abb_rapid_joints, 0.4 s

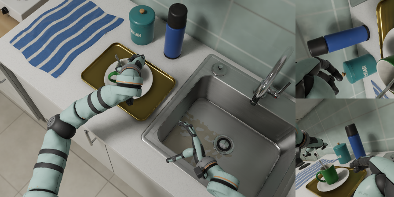R joints 98 54 -71 104 96 -20 87, 521 82 193, -29 88 -38, 95 32 3, 81, tips 13 -24 96, 17 103 96, 4 103 98. L joints 77 52 -23 89 59 -125 28, 652 376 210, 14 80 -58, -98 20 3, 35, tips 13 -7 93, 13 -72 94, 5 -37 62. Torso joints 184. Camera 206 -46 1088, 38 28 -88, 61 -79 2
T_ROB_R: MoveAbsJ [98.4,53.9,-71.4,104.0,95.6,-20.1,86.9], vmax, fine, tool0;
T_ROB_R: g_MoveTo 80.6;
T_ROB_R: Set_thumb [12.9,-23.9,95.6];
T_ROB_R: Set_index [17.4,102.7,96.2];
T_ROB_R: Set_middle [3.6,102.7,97.5];
T_ROB_L: MoveAbsJ [77.0,52.0,-23.2,89.3,59.3,-124.7,28.0], vmax, fine, tool0;
T_ROB_L: g_MoveTo 35.1;
T_ROB_L: Set_thumb [12.7,-6.8,93.3];
T_ROB_L: Set_index [12.9,-72.2,94.3];
T_ROB_L: Set_middle [5.1,-36.8,62.3];
Set_torso [183.8];

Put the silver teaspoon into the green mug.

Stop;
